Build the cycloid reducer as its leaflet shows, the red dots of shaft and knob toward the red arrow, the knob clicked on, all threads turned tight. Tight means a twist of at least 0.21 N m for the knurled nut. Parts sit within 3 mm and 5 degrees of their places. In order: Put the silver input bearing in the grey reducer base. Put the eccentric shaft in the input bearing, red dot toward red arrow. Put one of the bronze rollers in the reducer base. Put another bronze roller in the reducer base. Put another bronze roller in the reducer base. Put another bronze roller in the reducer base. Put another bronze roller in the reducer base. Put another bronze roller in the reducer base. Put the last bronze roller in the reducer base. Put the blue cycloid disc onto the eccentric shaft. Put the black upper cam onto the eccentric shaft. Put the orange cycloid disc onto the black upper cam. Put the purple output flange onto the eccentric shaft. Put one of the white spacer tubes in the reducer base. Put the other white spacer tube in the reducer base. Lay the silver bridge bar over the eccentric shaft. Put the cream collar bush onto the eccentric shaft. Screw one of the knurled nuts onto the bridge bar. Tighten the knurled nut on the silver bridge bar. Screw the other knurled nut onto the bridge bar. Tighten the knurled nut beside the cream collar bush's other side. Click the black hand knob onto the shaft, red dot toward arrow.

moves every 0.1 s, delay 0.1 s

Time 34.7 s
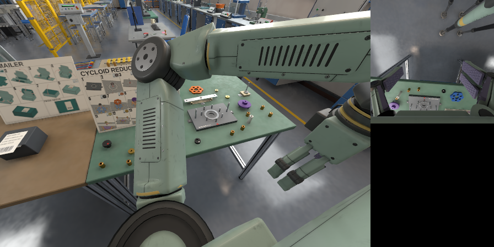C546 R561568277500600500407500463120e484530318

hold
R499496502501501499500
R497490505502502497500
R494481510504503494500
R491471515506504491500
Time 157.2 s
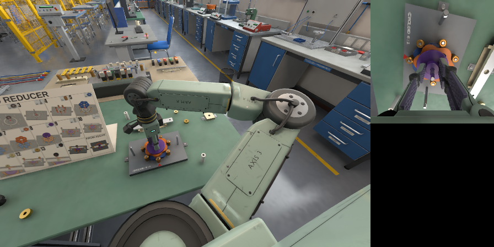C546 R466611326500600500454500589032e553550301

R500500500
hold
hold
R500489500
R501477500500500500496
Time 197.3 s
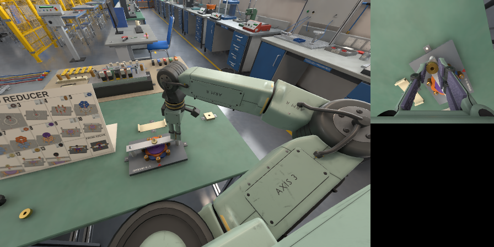C546 R489603333500600500478500403026e564543282

R500500499500474500500
R499500500500452500500
R499500501500443500500
R500500501500443500500e503525510
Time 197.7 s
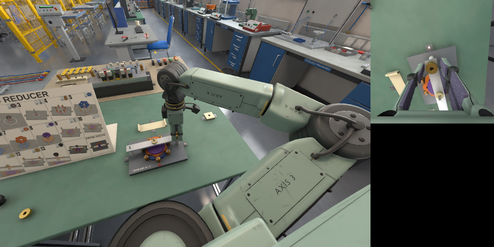C546 R489603333500600500516500401036e565548284

R500500500500442500500
R500500500500442500500e500511505
R500500500500441499500e501503501
R500500500501442499500e500498499
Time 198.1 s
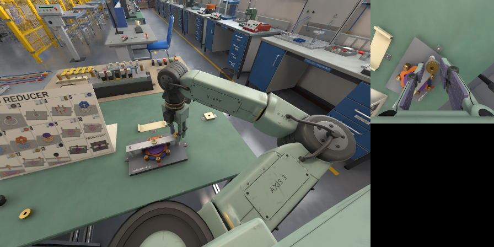C546 R489603333500600500586500450036e566556287

R500500500500442500500e501500499
R500500500500441500500e500498499
R500500500500442500500e500500500
R500500499500441500500e500504501
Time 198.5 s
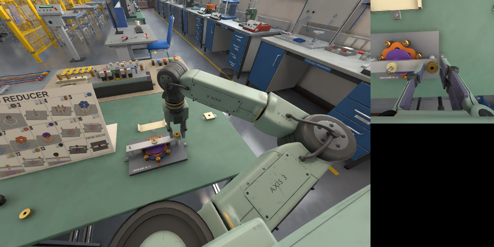C546 R489603333500600500594500535036e566556287

R500500500500442500500e500501500
R500501500500441500500e500500500
R500500500500442500500e500497499
R500500500500442500500e500500500
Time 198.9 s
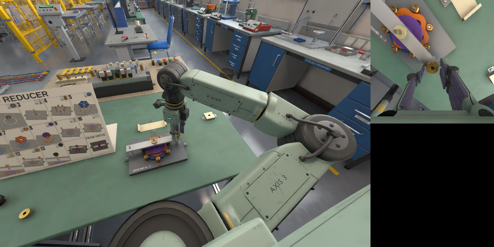C546 R489603333500600500531500595036e566556287

R500500500500442500500e500500500
R500500500500442500500e500505502
R500500500500442500500e500499500
R500500500500442500500e500500500
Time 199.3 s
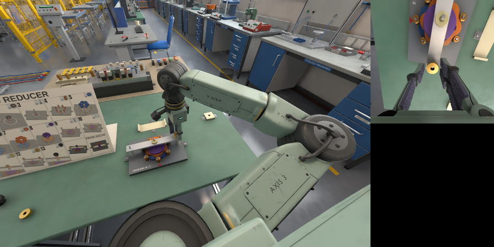C546 R489603333500600500446500584036e566557287

R500500500501441500500e499497499
R500500500500442500500e500502501
R501500500500442499500e500499500
R500501500500443500481e500500500
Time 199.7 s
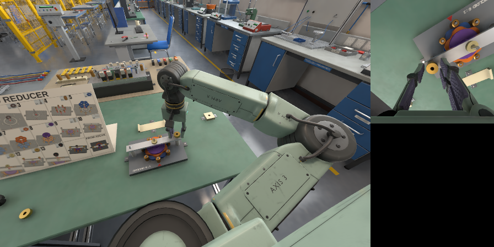C546 R489603333500600500401500510036e566557287

R500500500500442500500
R500500501500446500500
R500500501500466500500
R499500500500492500500
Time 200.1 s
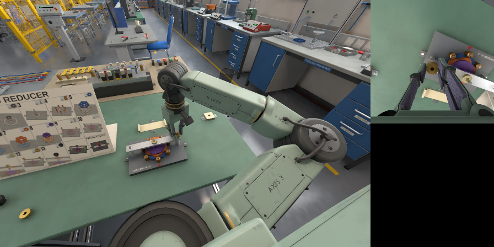C546 R489603333500600500427500431027e566561289

R499500500501523500500
R499500500500547500500
R499500500500558500500e500476491
R500500501500559500500
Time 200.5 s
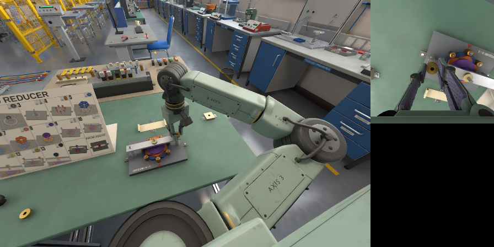C546 R489603333500600500412500452026e566559288

R500500501500558500500
R500500501500559500500
R500500501501558500500
R500500501501559500500e498489496
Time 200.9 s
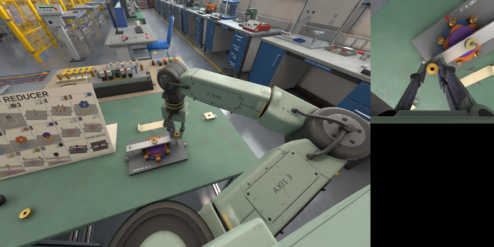C546 R489603333500600500408500538026e565549284

R501500501500560500500e499494497
R501500501500558500500e500499499
R501500500500558500500e501502500
R501500500500558500500e500500500
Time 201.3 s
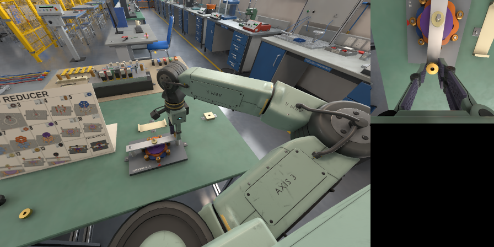C546 R489603333500600500472500596026e564545283

R501500500500558500500e501503501
R501500500500559500500e500498499
R502500499500559500500e500500499
R501500499500558500500e499498499
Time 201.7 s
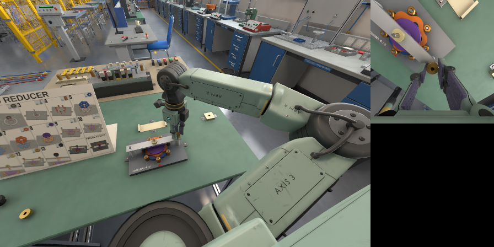C546 R489603333499600501557500582026e565545283

R501500499499558500500e500502501
R501500499499559500500e500501501
R501500499499559500500e500502501
R501500498499559500500e500498499
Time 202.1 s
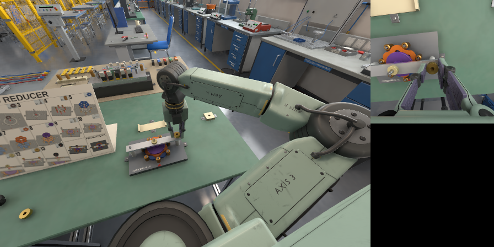C546 R489603333500600501600500508026e564545283

R501500498499558501500e500500499
R500500498500558501500e501503500
R500500499500558500500e500500500
R500500499500558501500e500500499
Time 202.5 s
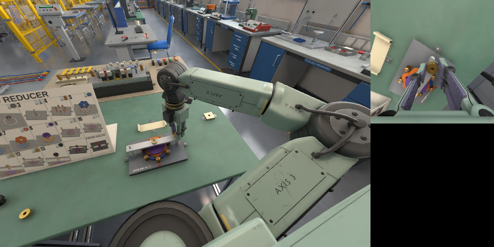C546 R489603333500600501568500427026e564545283

R500500499500559501500e500498498
R499500499500553500500
R499500499500533500500
R499500499500512501500
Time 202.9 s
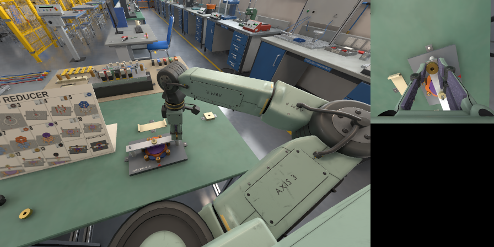C546 R489603333500600500489500401026e564543282

hold
R499500500500500500500
hold
R499500500500499500510
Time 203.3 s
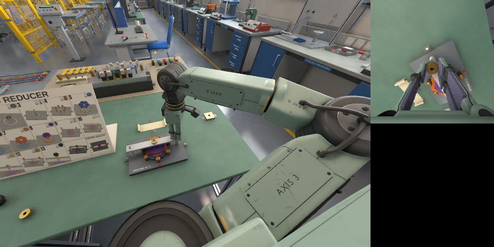C546 R489603333500600500478500403026e563541281

hold
hold
hold
R500500500500496500500
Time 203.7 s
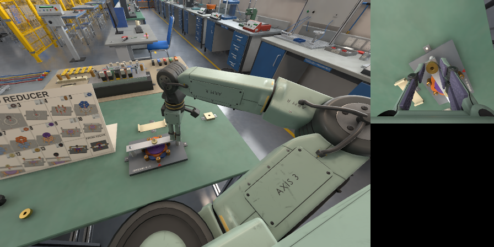C546 R489603333500600500478500402036e563541281

R500500500500475500500e504515505
R500500500500453500500
R500501500500443500500
R500501500500442500500
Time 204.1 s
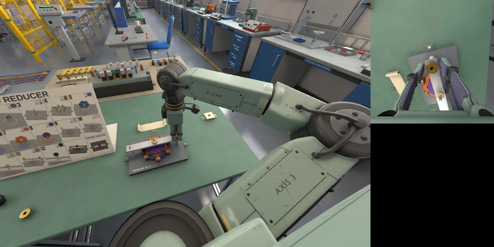C546 R489603333500600500515500401036e565546283

R500500500500442500500
R500500500500441499500
R500500500500441499500e500508504
R500500500500442500500e500505502
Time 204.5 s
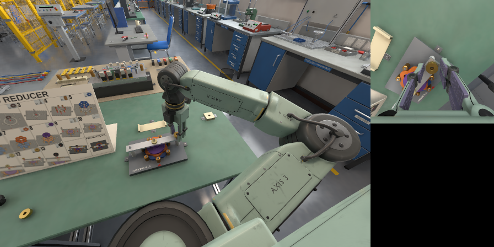C546 R489603333500600500586500450036e566556287

R501500500500442500500e500498499
R500500500500443500500
R500500500500442500500e500500500
R500500500500441500500e500498499
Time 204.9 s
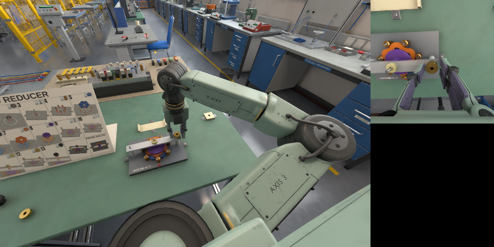C546 R489603333500600500594500534036e566557288

R500500500500441500500e500495498
R500500500500442500500e500500500
R500500500500441500500e500502501
R500500500500442500500e500502501
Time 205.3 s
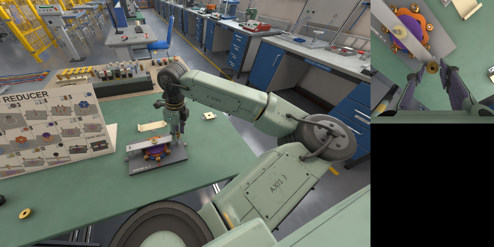C546 R489603333500600500531500595036e566556287

R500500500500442500500e501499499
R500500500500442500500e500498499
R500500500500441500500e500505502
R500500500500442500500e500500500
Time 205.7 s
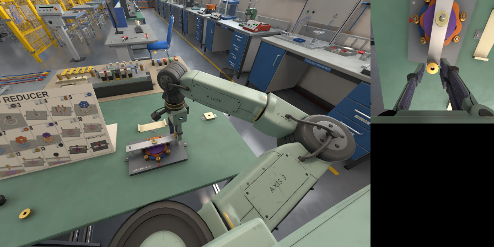C546 R489603333500600500446500584036e566557287

R500500500500442500500e500499500
R500500500501442500500e500497498
R500500500500442500500
R500500500500441499481e500498500
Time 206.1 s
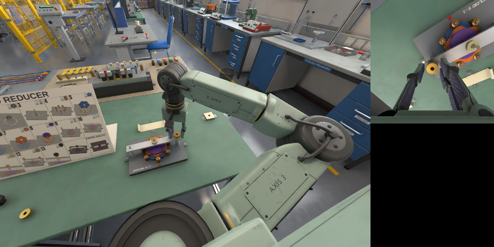C546 R489603333500600500401500511036e566557287

R500500501500441500500e500499500
R500500500500446500500
R500501500500467500500
R500501500500493500500
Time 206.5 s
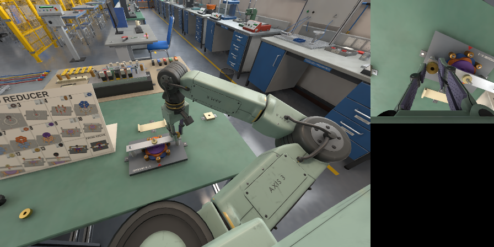C546 R489603333500600500428500431027e566559288

R500501500500523500500
R500501500500547500500
R500501500500556500500e499476491
R500501500500558500500
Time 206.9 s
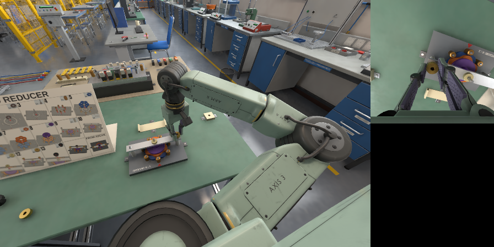C546 R489603333500600500412500452026e566557287

R500501500500560500500
R500501500500559500500
R500501500500557500500e498488495
R500501500500558500500e499493497
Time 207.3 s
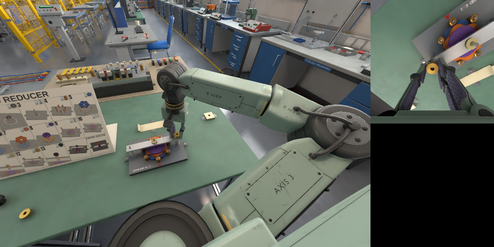C546 R489603333500600500408500539026e565546283

R501501500500559500500e501502500
R501501500500559500500e502503500
R501501500500559500500e501502500
R501501500500558500500e500498499
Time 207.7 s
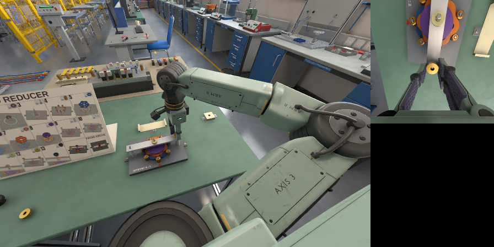C546 R489603333500600500473500596026e564545283

R501501500500560500500e501500499
R501501500500559500500e501503500
R501501500500559500500e500501500
R501501499500559500500e501500499
